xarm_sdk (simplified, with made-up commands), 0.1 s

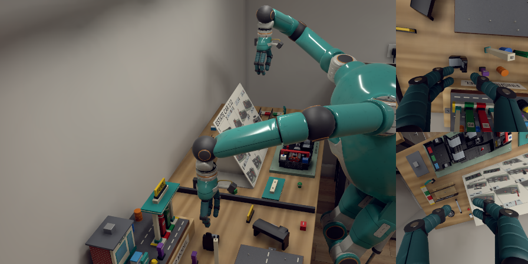R 387 -292 1130, 0 -1 -100, 51 86 -1, 40, tips 0 -29 145, 12 28 147, -12 28 147. L 601 452 926, -1 -1 -100, 25 97 -1, 30, tips 0 24 146, 12 -23 147, -12 -23 147. Base. Camera 529 1381 1688, 9 -89 -46, -100 -7 -6
right.set_servo_cartesian([386.5, -292.0, 1129.7, -179.4, 0.2, 149.5])
right.set_gripper_position(268)
right.move_thumb(0.0, -28.8, 145.3)
right.move_index(11.5, 28.0, 146.8)
right.move_middle(-11.5, 28.1, 146.9)
left.set_servo_cartesian([601.3, 452.4, 926.1, -179.5, -0.3, 165.8])
left.set_gripper_position(204)
left.move_thumb(0.0, 24.4, 145.7)
left.move_index(11.5, -23.0, 146.5)
left.move_middle(-11.5, -22.9, 146.6)
base.move(0.0, 0.0, 0.0)

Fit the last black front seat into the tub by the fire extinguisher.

right.set_servo_cartesian([386.4, -292.1, 1130.0, -179.4, 0.2, 149.5])
right.set_gripper_position(266)
right.move_thumb(0.0, -28.4, 145.2)
right.move_index(11.5, 28.1, 146.8)
right.move_middle(-11.5, 28.2, 146.9)
left.set_servo_cartesian([606.4, 460.4, 910.3, -179.9, -0.1, 166.7])
left.move_thumb(0.0, 24.5, 145.8)
left.move_index(11.5, -23.0, 147.0)
left.move_middle(-11.5, -22.9, 147.1)
